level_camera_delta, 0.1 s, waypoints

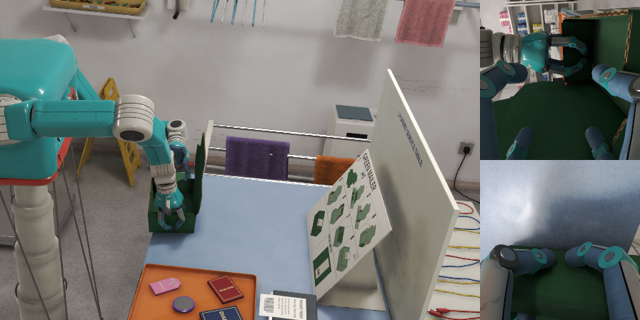R -109 1057 1455, 18 98 1, -74 13 66, 15, tips 0 -16 120, 16 0 121, 0 13 120, -13 0 120. L -127 981 1643, 5 15 -99, -67 74 8, 78, tips 0 46 123, 46 0 123, 0 -46 123, -46 0 123. Base. Camera 1087, 4 49 87, 100 -9 0

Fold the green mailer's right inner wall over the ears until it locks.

R506500500501500483486t500502498i500500500m500499499r501500500 L498515501500500503511t500511499i500500500m500501500r480500497 B500500500
